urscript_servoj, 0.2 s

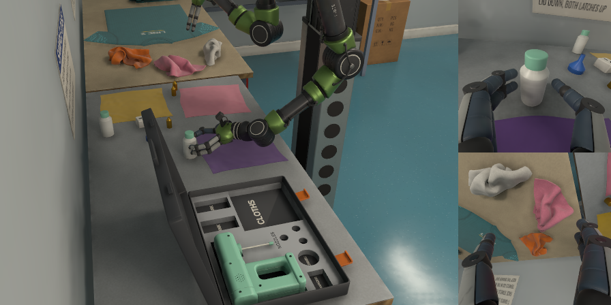R joints 48 -12 133 -38 -81 -120, 278 -549 243, 18 -29 -94, 36 91 -21, 126, tips 0 -75 146, 12 74 147, -12 74 147. L joints 4 -31 86 109 -47 -28, 402 159 49, 97 0 -24, 0 -100 0, 54, tips 0 36 145, 12 -35 146, -12 -35 146. Torso joints 726. Base. Camera 563 1454 884, -18 -81 -56, -98 22 0
servoj([0.8312, -0.2118, 2.3296, -0.6648, -1.4211, -2.0972]) # right
rq_move(0) # right
set_thumb([0.000, -0.075, 0.146]) # right
set_index([0.012, 0.074, 0.147]) # right
set_middle([-0.012, 0.074, 0.147]) # right
servoj([0.0764, -0.5328, 1.5096, 1.8985, -0.8240, -0.4884]) # left
rq_move(145) # left
set_thumb([0.000, 0.036, 0.145]) # left
set_index([0.012, -0.035, 0.146]) # left
set_middle([-0.012, -0.035, 0.146]) # left
set_torso([0.726])
set_base([0.000, 0.000, 0.0000])

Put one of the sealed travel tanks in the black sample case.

set_thumb([0.000, 0.035, 0.145]) # left
set_index([0.012, -0.034, 0.146]) # left
set_middle([-0.012, -0.034, 0.146]) # left
